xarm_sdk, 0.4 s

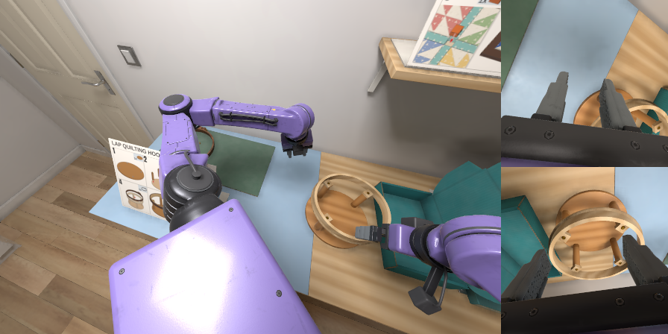R 413 -21 1106, 24 21 -95, -66 75 0, 94. L 460 329 1055, 37 9 -93, 80 -54 26, 42. Base. Head 58 54. Camera 89 63 1534, 31 51 -80, 85 -52 0
right.set_servo_cartesian([413.1, -21.2, 1105.7, -179.8, 18.4, -138.7])
right.set_gripper_position(850)
left.set_servo_cartesian([460.4, 329.0, 1054.7, 164.1, -15.9, 60.2])
left.set_gripper_position(380)
base.move(0.0, 0.0, 0.0)
head.move(58.3, 53.6)

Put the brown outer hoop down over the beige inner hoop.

right.set_servo_cartesian([413.0, -21.3, 1105.8, -179.7, 18.4, -138.7])
left.set_servo_cartesian([400.3, 435.3, 1051.0, 169.6, -19.0, 58.5])
